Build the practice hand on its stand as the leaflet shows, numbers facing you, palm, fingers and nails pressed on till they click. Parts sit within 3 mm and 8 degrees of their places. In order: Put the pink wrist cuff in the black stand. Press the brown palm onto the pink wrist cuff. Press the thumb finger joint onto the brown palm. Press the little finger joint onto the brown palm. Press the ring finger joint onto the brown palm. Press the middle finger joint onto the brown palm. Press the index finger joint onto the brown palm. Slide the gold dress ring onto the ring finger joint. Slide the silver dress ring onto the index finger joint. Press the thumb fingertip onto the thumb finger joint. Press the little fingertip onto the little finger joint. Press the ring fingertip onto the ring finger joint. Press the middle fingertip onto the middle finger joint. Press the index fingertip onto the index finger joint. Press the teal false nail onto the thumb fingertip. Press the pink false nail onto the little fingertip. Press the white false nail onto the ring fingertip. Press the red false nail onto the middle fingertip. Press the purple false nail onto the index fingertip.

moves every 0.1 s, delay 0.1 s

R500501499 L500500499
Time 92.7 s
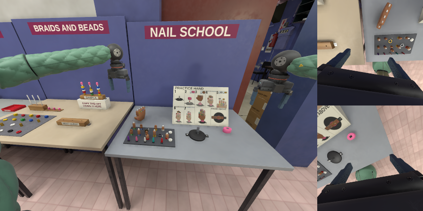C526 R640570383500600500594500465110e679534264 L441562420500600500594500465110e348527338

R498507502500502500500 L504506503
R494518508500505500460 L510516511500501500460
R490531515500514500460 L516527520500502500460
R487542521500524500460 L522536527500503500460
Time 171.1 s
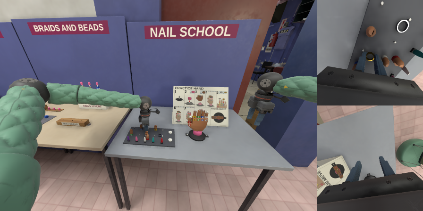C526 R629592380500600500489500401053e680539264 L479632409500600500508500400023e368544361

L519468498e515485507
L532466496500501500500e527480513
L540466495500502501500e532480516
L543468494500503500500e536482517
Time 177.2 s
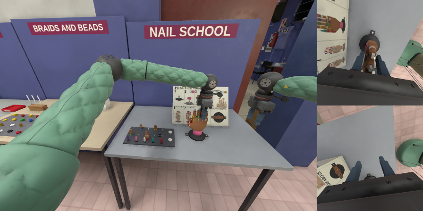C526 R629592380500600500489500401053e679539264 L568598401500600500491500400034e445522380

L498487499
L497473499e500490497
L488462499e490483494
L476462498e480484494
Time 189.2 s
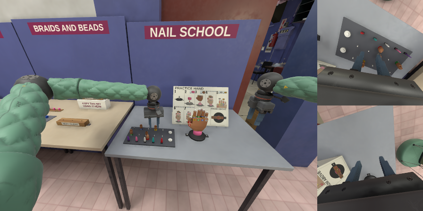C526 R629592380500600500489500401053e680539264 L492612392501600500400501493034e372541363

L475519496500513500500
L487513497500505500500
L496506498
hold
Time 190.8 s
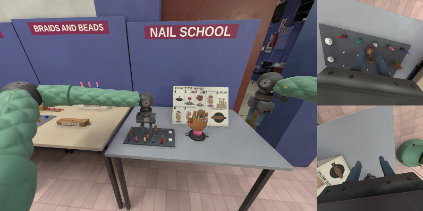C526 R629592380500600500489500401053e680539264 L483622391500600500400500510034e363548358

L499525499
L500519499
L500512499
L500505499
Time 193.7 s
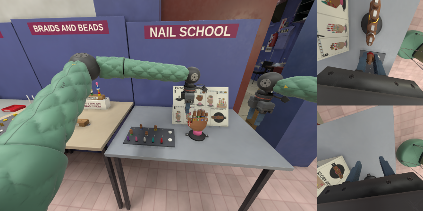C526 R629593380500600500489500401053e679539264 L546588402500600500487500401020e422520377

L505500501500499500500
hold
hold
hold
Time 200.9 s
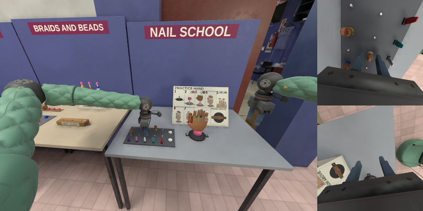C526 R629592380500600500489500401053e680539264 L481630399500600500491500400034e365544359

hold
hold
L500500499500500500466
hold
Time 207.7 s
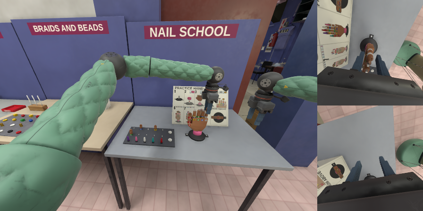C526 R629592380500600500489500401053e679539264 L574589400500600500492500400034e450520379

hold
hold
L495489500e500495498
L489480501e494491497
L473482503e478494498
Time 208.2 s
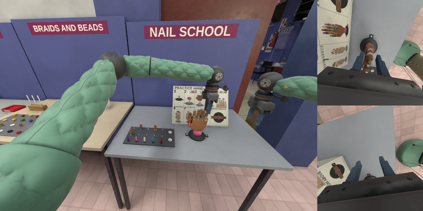C526 R629593380500600500489500401053e679539264 L573587400500600500492500400034e449519378

L456491506e462499499
L446499508e453504499
L446505507e454507499
L448508507e455508497
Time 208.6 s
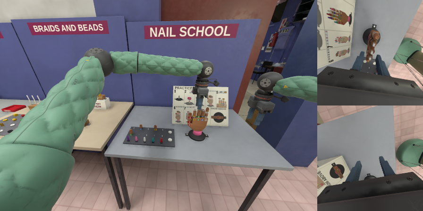C526 R629592380500600500489500401053e679539264 L557582403500600500492500400034e434517377

L449509507e456510496
L448510507e456511494
L446512507e456512493
L447513507e457513492
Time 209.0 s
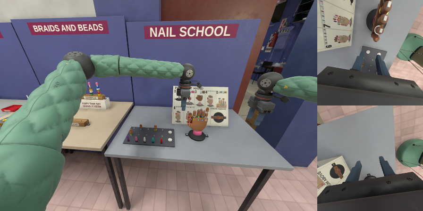C526 R629592380500600500489500401053e679539264 L536586406500600500492500400034e413520375

L449514507e460514491
L449516507e460514489
L449517507e461515488
L450517506e462516487
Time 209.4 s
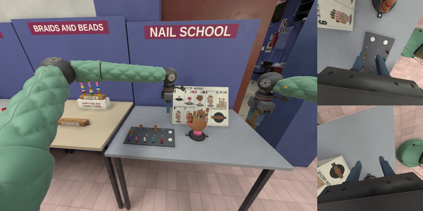C526 R629592380500600500489500401053e679539264 L513592409500600500492500400034e393525370

L451519507e465518487
L451521507e467517486
L453522506e468516485
L454525506e470518485
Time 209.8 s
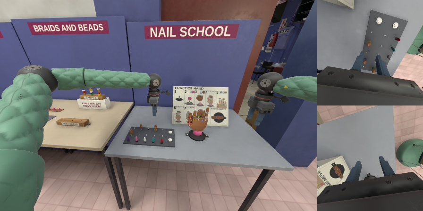C526 R629592380500600500489500401053e680539264 L492600413500600500492500400034e376532363

L455528506e472518485
L463530505
L471531503
L483525501
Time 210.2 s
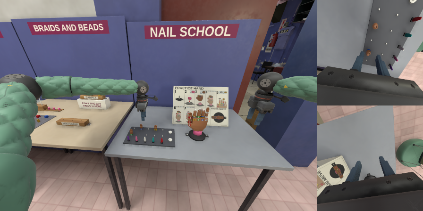C526 R629592380500600500489500401053e680539264 L474612416501600500492500400034e364540356

L494514500
L499507499
hold
hold
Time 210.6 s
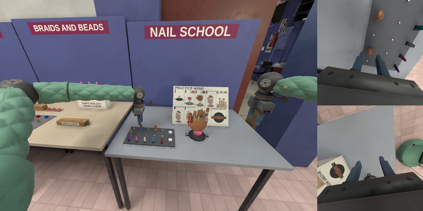C526 R629592380500600500489500401053e680539264 L469619416500600500492500400034e361544355

hold
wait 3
L502500499
hold
hold
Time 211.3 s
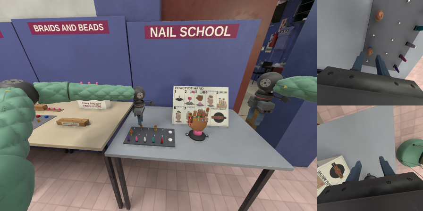C526 R629592380500600500489500401053e680539264 L470619416500600500492500400034e361544355

hold
L500510499500501500500
L500520499
L500525499e506506506
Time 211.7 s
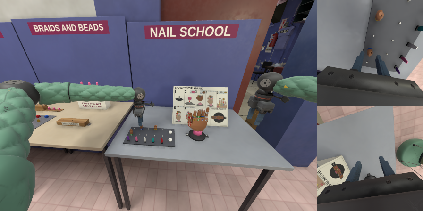C526 R629592380500600500489500401053e680539264 L470622416500600500491500400034e361544356

L500525499e507503506
L500518499e504504504
L500511499
L501505499
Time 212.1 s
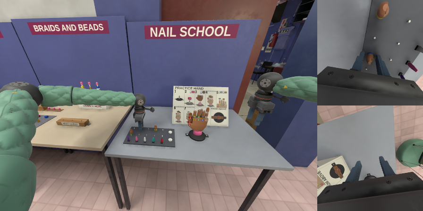C526 R629592380500600500489500401053e680539264 L470631416500600500491500400034e362546357

hold
L500500499
L500500499500500500466
hold
hold
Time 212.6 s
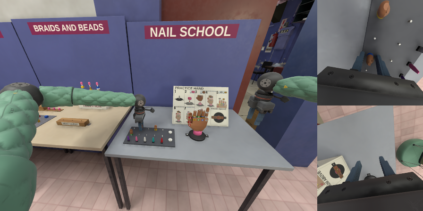C526 R629592380500600500489500401053e680539264 L470632416500600500491500400028e362547357

hold
hold
hold
L500488499
L502475499
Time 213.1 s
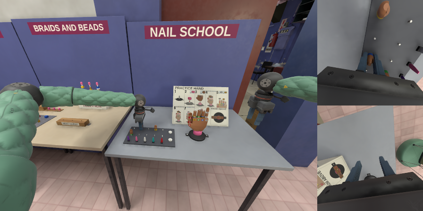C526 R629592380500600500489500401053e680539264 L470632416500600500491500400017e362547357

L514465497e510485505
L527463494e519482511
L538465493e527481516
L542470493e532482518
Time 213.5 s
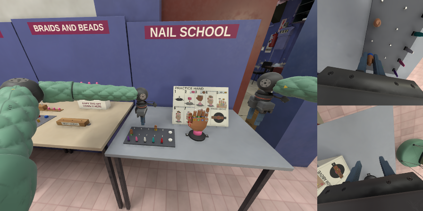C526 R629592380500600500489500401053e680539264 L476619415500600500491500400017e365542358

L545471492e536482519
L545473492e537483518
L546474492e539483518
L547475491e540484517
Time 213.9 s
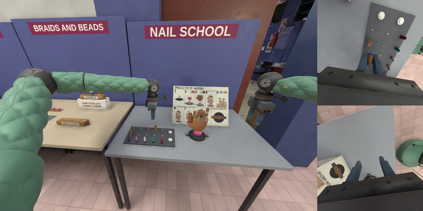C526 R629592380500600500489500401053e679539264 L494606412500600500491500400017e379534365

L546476491e542485516
L547477492e542485514
L546478492e543486513
L547477492e544487512
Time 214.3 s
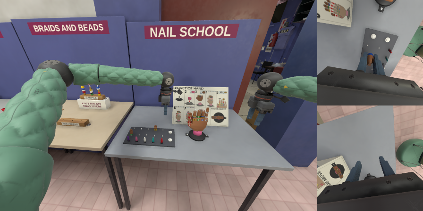C526 R629592380500600500489500401053e679539264 L517594409500600500491500400017e399525372

L547478491e545487510
L548478491e547487509
L547479492e546488507
L547480492e547489506
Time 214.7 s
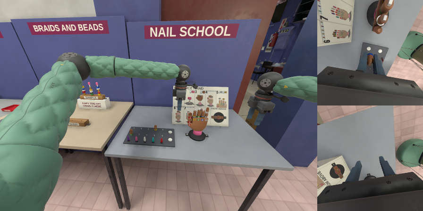C526 R629592380500600500489500401053e679539264 L535586406500600500491500400017e413520375

L547481492e548491505
L547482492e548492503
L544485492e546495502
L539489492e541497501
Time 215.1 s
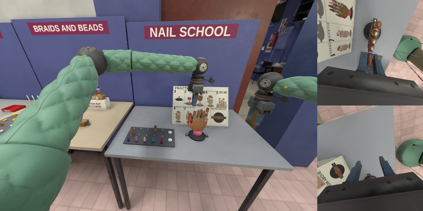C526 R629593380500600500489500401053e679539264 L556577403500600500491500400017e432514376

L525495495
L513499497
L504501499
hold
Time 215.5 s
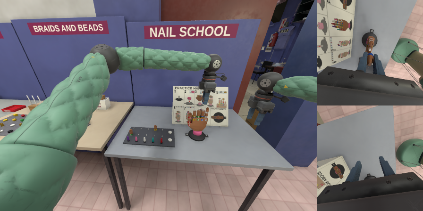C526 R629593380500600500489500401053e679539264 L568574400500600500491500400017e444513376

hold
L499500499
hold
hold
hold
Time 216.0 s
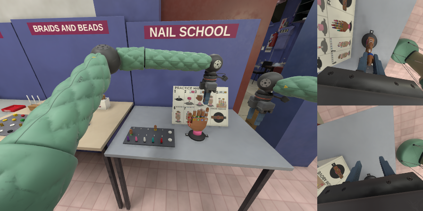C526 R629592380500600500489500401053e679539264 L569574400500600500491500400017e445513376

hold
hold
L497501500
L496501500
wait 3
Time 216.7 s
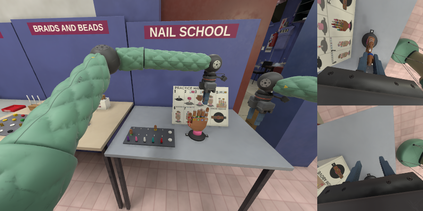C526 R629592380500600500489500401053e679539264 L568575401500600500491500400017e444513377

L499509499500499501500
L499518499500498501500
L499522500
L499518500e503509503
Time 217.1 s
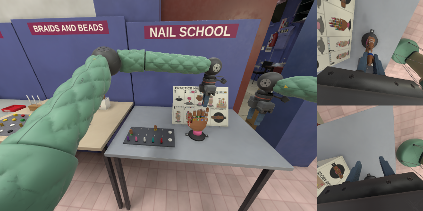C526 R629592380500600500489500401053e679539264 L568579401499600500492500400017e445515377

L499513499e503506502
L499509498e503505502
L498509499e503507503
L498510500e503508503
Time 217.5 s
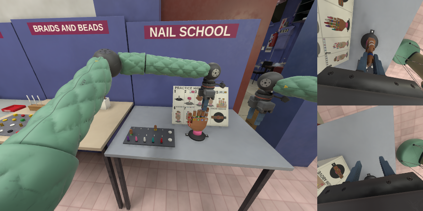C526 R629592380500600500489500401053e679539264 L568585400499600500492500400017e445517378

L499511500e503507502
L499512500
hold
hold
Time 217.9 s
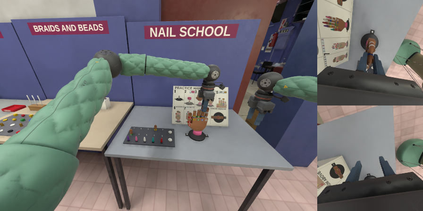C526 R629592380500600500489500401053e679539264 L568586401499600500492500400017e445518379

L498503499
L498499499
L499498500
hold
hold
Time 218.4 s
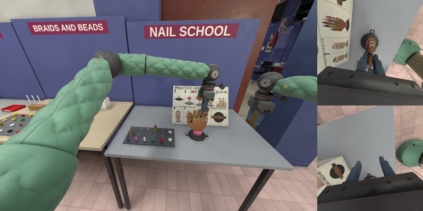C526 R629592380500600500489500401053e679539264 L568586401499600499492499400017e445518378

L498498499
L498498499500500499517
hold
L499498499500500500500
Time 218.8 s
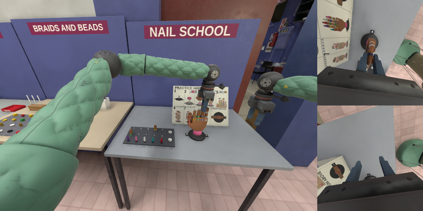C526 R629592380500600500489500401053e679539264 L568586400500600499492499400021e444518378

hold
hold
hold
hold
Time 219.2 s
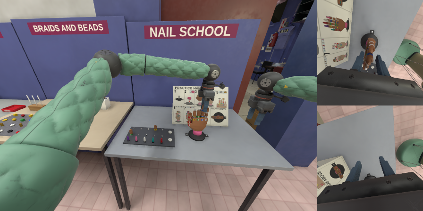C526 R629592380500600500489500401053e679539264 L568586400499600499492499400034e445518378

L495490500
L488480500
L470485499e475493497
L453498499e459498497
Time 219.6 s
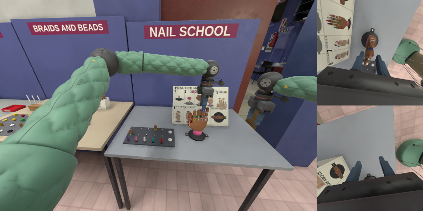C526 R629592380500600500489500401053e679539264 L565580401499600500492500400034e442516378

L444506500e451505497
L444511500e451510497
L447514499e453510495
L446516499e453513494
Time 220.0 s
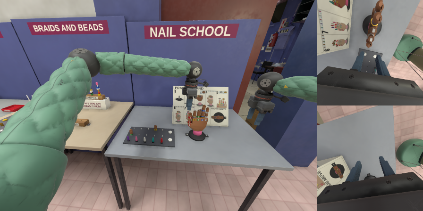C526 R629592380500600500489500401053e679539264 L542584401500600500492500400034e422517376

L446516499e454514492
L447516500e455513490
L447517500500501500500e456516489
L447519499e455517487
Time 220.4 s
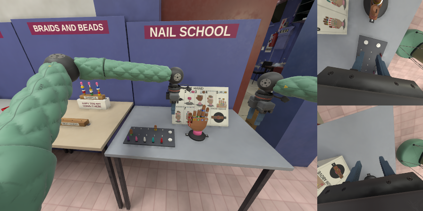C526 R629592380500600500489500401053e679539264 L516591401500600500492500400034e395523370

L448519499e459517486
L449519500e459517484
L449520500e459518482
L449521499e459519480
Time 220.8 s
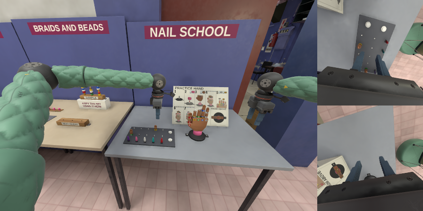C526 R629592380500600500489500401053e679539264 L497599401500600500492500400034e380529365

L448521499e460520478
L448522499e462521477
L450522499e465521477
L450523500e465521475
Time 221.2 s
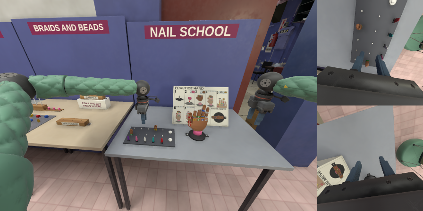C526 R629592380500600500489500401053e680539264 L473609401500600500492500400034e358540352

L454524499e471519477
L461522499
L474517499
L488511499
